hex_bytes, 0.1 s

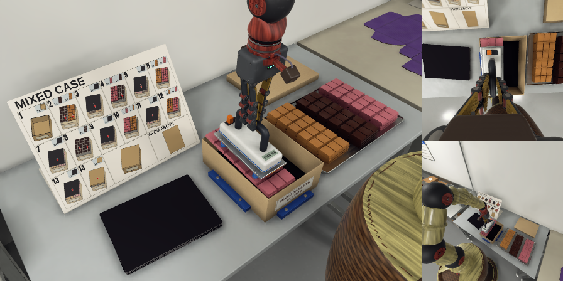R 90 544 648, -3 100 4, 80 0 60, 17. Base. Camera 778, -1 69 72, 100 1 0

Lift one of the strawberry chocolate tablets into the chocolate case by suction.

7FD7F984980E7E3803EDB800800800
